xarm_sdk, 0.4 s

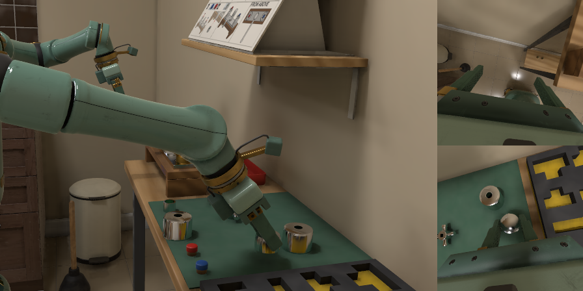R 605 -514 47, 57 1 -82, 1 -100 0, 39. L 473 308 120, 34 0 -94, 0 -100 0, 110. Base. Camera 298 -1183 385, 30 92 -25, 95 -30 4
right.set_servo_cartesian([605.3, -514.2, 47.2, -179.7, -35.0, 0.2])
right.set_gripper_position(303)
left.set_servo_cartesian([473.2, 308.2, 119.7, 179.8, -20.0, -0.2])
left.set_gripper_position(850)
base.move(0.0, 0.0, 0.0)

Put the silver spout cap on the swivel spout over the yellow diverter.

right.set_servo_cartesian([586.5, -434.0, 79.2, -179.6, -35.0, 0.2])
right.set_gripper_position(10)
left.set_servo_cartesian([473.3, 308.4, 119.6, 179.9, -20.0, -0.2])
